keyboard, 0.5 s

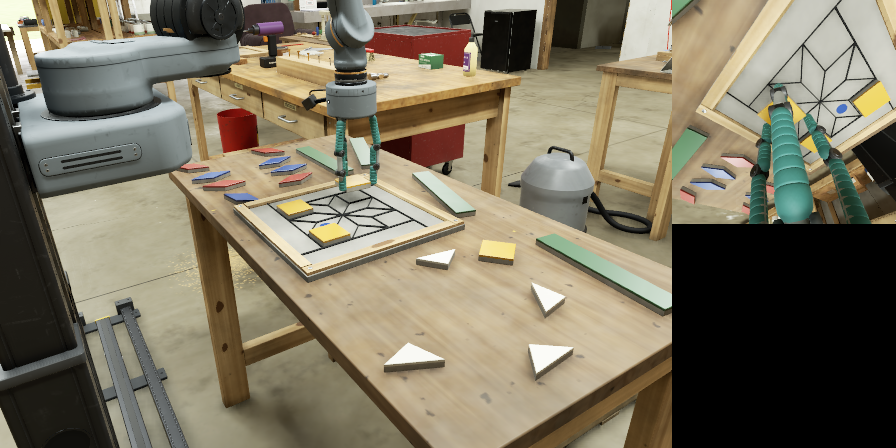R 21 386 1035, 0 100 -1, 44 -1 -90, 67. Base. Camera 451, -2 43 90, 100 4 0

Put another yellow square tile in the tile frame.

> d3 f12 w17 q3 x4
